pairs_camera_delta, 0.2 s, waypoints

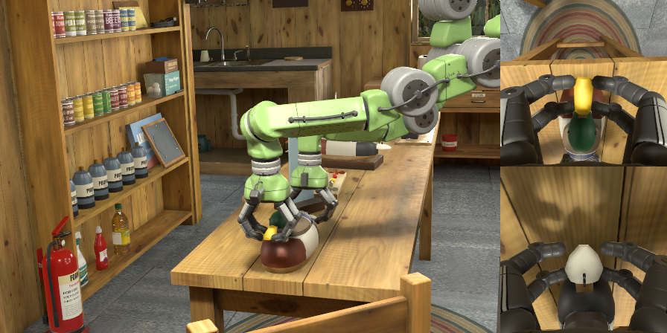R 152 143 1718, 1 99 15, 93 5 -36, 38, tips 19 -27 131, 18 27 131, -18 29 131, -18 -28 131. L 43 154 1428, 6 95 29, -94 -5 35, 18, tips 18 16 131, 18 -17 131, -18 -18 131, -18 17 131. Base. Camera 1375, -4 -97 -23

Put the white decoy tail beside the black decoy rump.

R: position x=+0 y=+0 z=+0 grip=-8 thumb thumb_x=+0 thumb_y=+4 thumb_z=+0 index index_x=+0 index_y=-5 index_z=+0 middle middle_x=+0 middle_y=+1 middle_z=+0 ring ring_x=+0 ring_y=-1 ring_z=+0 | L: position x=+0 y=+0 z=-1 grip=-4 thumb thumb_x=+0 thumb_y=-1 thumb_z=-1 index index_x=+0 index_y=+4 index_z=-2 middle middle_x=+0 middle_y=+5 middle_z=-2 ring ring_x=+0 ring_y=-5 ring_z=-2 | base forward=+0 left=+0 turn_left=+0.0
